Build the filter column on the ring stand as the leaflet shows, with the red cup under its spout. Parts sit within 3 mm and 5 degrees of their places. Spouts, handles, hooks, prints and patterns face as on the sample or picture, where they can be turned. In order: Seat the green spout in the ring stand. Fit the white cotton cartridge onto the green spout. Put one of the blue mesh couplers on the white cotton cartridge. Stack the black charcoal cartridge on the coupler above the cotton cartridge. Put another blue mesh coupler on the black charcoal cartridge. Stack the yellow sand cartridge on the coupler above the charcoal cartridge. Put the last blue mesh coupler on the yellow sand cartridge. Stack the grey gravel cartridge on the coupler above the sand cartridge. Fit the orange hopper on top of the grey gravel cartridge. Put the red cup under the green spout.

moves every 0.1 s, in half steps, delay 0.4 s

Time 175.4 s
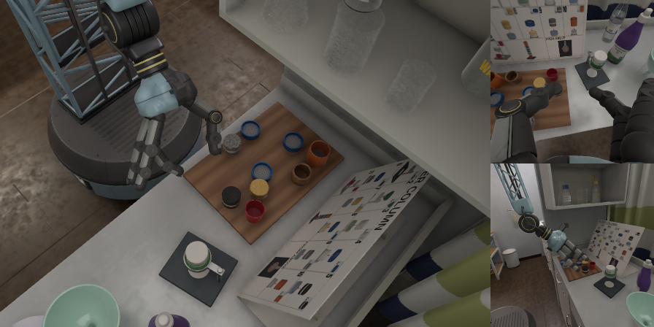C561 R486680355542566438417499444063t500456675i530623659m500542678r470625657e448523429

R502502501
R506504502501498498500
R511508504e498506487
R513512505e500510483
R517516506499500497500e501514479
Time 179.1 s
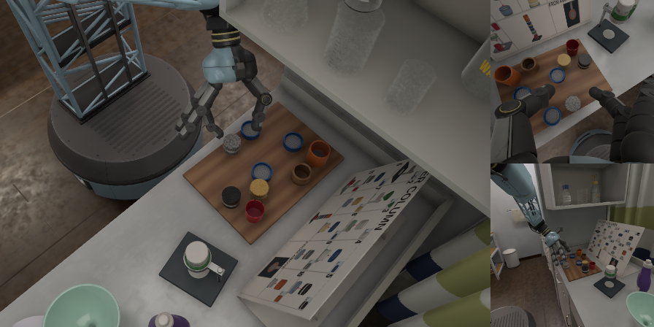C561 R508695383515577438403501477063t500456675i530623659m500542678r470625657e413581375

R500498500
hold
hold
R504504508
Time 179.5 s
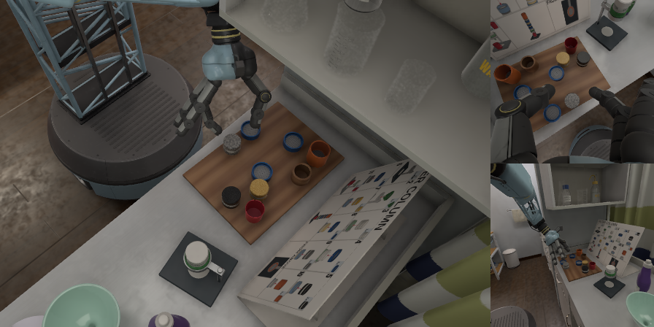C561 R507693384513579440402500479063t500456675i530623659m500542678r470625657e410584373

R509512518
R516524533499498502500
R522534546
R528544559499498502500e574548488
R531548564
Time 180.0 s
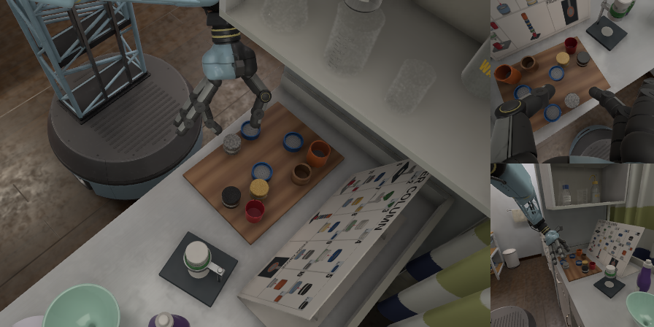C561 R507693384513579440402500479063t500456675i530623659m500542678r470625657e411584373

R527544556501498503500
R520532545
R512520527
R505510515
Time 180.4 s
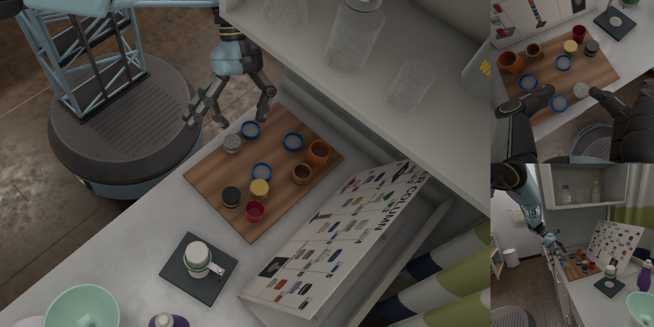C561 R512700394513579440403499477063t500456675i530623659m500542678r470625657e423591372

R502504505
hold
hold
hold
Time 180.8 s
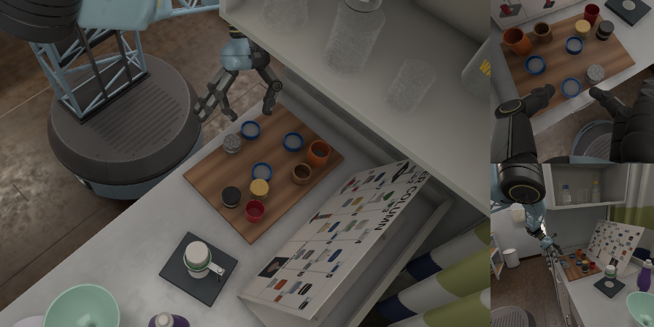C561 R516707403513579440403498476063t500456675i530623659m500542678r470625657e437598372

R500504494i500502498m500499500
R502510488t500504500i500501499m500493499r500498502
R502522482t500501500i500502498m500499500r500501500e493520495
R501532479t500503500i500502498m500496500r500499500e492528493
R501538485t500500501i500504497m500502501r500501499
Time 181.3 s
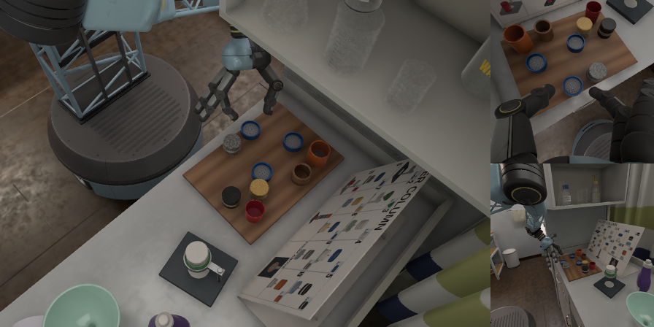C561 R517708404513579440403498476063t500456675i530623659m500542678r470625657e438599372

R500536494
R501526498i500503497r500503497
R500514500i500501499r500504497
hold
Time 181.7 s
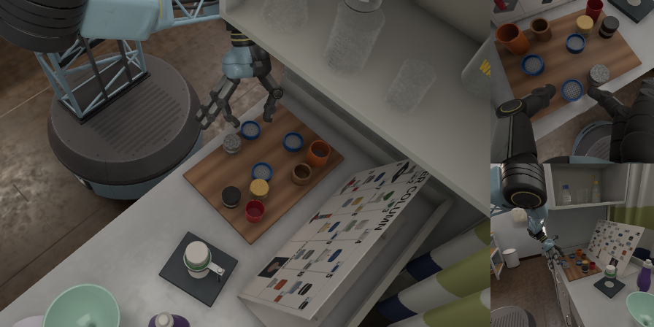C561 R517713401513579440403498476058t500457675i530622660m500539678r470624657e436602371

Rr500503497
Rr500501499
hold
Rt500502500m500498500
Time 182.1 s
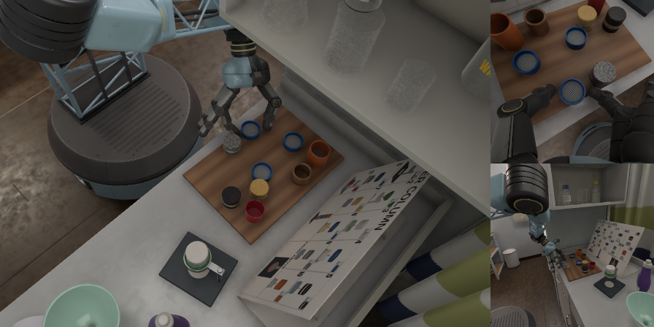C561 R517719400513579440403498476059t500458676i530625657m500540678r470622659e437606370

Rt500505500m500495500
R499500502
Rt500505500m500495500
Rt500506500m500495500
Rt500506500m500495500
Rt500506500m500499500
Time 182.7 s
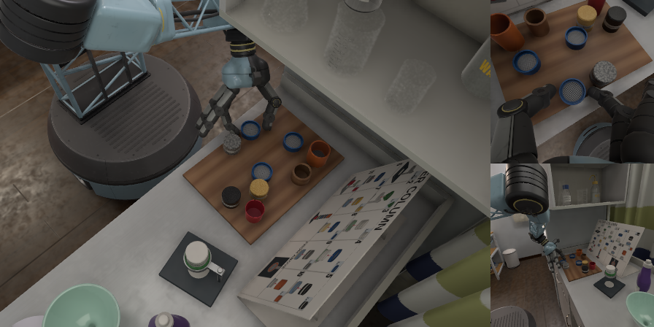C561 R517719400514579440403499476057t500458676i530625657m500539678r470625657e437606370

Rt500506498i500498502m500491497r500498502
Rt500511496i500493506m500481494r500493506
R498492499t500516495m500473491
R496478501i500492506r500492506
R492458497498498499500t500517496i500492506r500492506
